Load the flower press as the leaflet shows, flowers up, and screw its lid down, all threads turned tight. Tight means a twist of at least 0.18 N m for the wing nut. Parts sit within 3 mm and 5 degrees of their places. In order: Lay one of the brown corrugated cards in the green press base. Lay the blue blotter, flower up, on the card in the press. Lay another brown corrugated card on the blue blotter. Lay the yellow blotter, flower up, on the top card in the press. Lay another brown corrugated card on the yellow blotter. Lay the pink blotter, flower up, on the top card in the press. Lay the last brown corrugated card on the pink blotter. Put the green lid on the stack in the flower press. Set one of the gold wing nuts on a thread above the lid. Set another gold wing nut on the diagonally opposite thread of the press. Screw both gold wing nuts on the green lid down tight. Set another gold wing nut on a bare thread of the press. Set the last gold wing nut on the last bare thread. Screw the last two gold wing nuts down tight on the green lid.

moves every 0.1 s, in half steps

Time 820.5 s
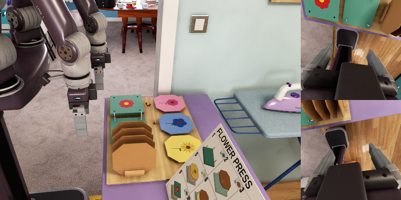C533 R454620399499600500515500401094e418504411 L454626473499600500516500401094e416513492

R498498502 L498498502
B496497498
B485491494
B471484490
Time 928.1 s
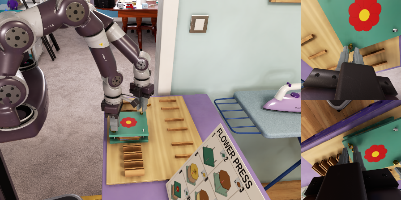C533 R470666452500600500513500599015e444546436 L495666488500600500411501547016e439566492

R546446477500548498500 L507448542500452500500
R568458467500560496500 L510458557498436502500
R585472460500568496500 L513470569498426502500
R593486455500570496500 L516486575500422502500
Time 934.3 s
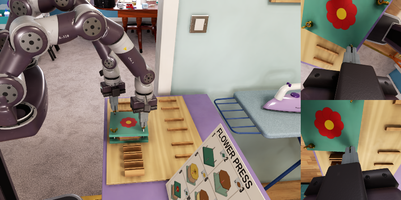C533 R497666457499600500594500533002e456556436 L465665485501600499409500458002e427549490

hold
hold
hold
hold
R498500502 L498502500
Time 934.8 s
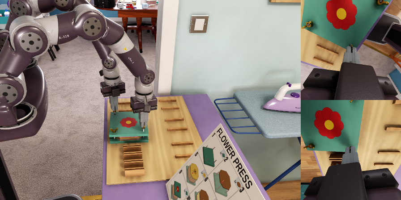C533 R497666457499600500595500533002e456556436 L465665485501600500409501458002e427549489

R498504502 L498506500
R500506502 L500506500
R500508500 L500506500
R498508500 L498508500
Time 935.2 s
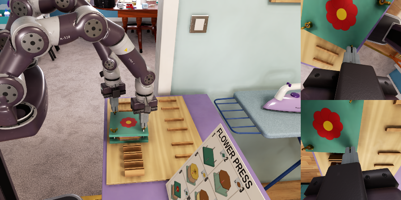C533 R498667457499600500595501533002e457557437 L465667485501600500409501458002e428550489

R496508500 L496508500
L496506500
R498502500 L498504500
hold
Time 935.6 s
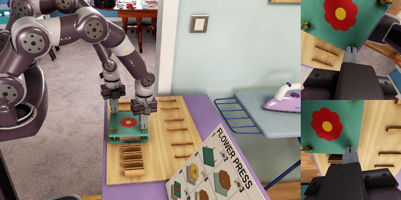C533 R498669457500600500595500533002e457558437 L465668485501600499409500458002e428551489

hold
R500498500500550500500 L500498500500550500500
R500498500502600500500 L502498500502600500500
R502498500502618500500 L502498500502618498500
